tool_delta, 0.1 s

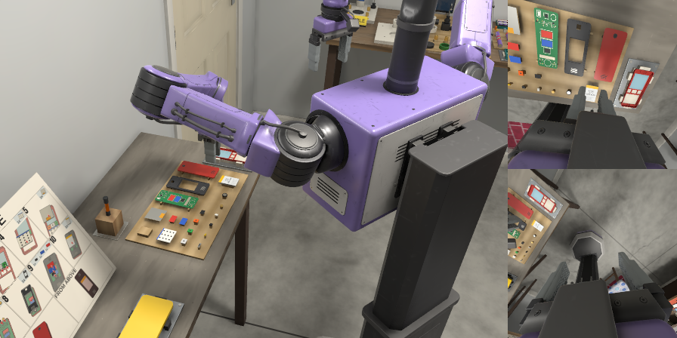R 214 605 1278, 0 100 0, 82 0 57, 94. L -94 856 1187, -1 100 1, 28 -1 96, 26. Base. Camera 962, 2 61 80, 100 -3 0

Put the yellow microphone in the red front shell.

R500500500500500500500 L486430508501499501500
